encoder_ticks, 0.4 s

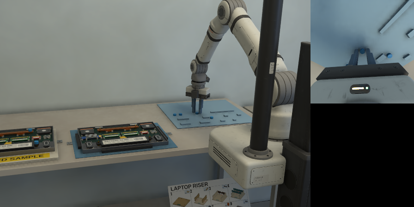R joints -4 50 92 0 37 52, 646 44 844, 1 0 -100, -73 -68 0, 24. Torso joints 537. Base. Camera -994 756 1430, 91 -28 -30, -28 -96 1
1998,2614,3100,2044,2473,2634,24,537,0,0,2048

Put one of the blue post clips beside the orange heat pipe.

1998,2619,3099,2044,2471,2634,10,537,0,0,2048
